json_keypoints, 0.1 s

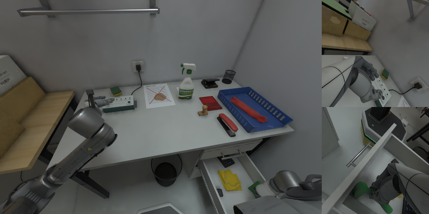R 161 -654 427, -1 -49 -87, 1 87 -49, 0, tips 16 37 135, 25 52 135, 6 55 135, -11 52 131. L 627 152 926, 77 -51 -38, -46 -86 21, 34, tips 14 -25 135, 25 -76 136, 7 -76 136, -11 -76 132. Base. Head -11 43. Camera 134 -19 1295, 72 -14 -68, -20 -98 0
{"right": {"points": [161.8, -596.0, 531.7, 161.0, -663.2, 431.8, 161.2, -645.5, 421.9], "thumb": [16.3, 37.4, 135.0], "index": [24.9, 52.5, 135.2], "middle": [6.4, 55.2, 135.3], "ring": [-11.1, 51.6, 131.0]}, "left": {"points": [534.2, 213.3, 971.3, 614.5, 128.8, 931.9, 639.8, 175.7, 920.5], "thumb": [14.3, -25.2, 134.7], "index": [25.0, -75.9, 135.6], "middle": [6.6, -75.9, 135.6], "ring": [-11.1, -76.3, 131.6]}, "base": [0.0, 0.0, 0.000], "head": [-0.200, 0.749]}

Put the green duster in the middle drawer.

{"right": {"points": [161.4, -589.3, 519.1, 160.8, -657.4, 419.8, 161.0, -640.1, 409.9], "thumb": [18.3, 53.2, 130.0], "index": [23.4, 45.4, 132.4], "middle": [6.7, 52.0, 133.9], "ring": [-11.1, 51.4, 130.9]}, "left": {"points": [534.3, 213.3, 971.0, 614.5, 128.6, 931.8, 639.9, 175.8, 920.2], "thumb": [14.2, -25.3, 134.7], "index": [25.4, -75.4, 135.2], "ring": [-11.1, -76.5, 131.6]}}
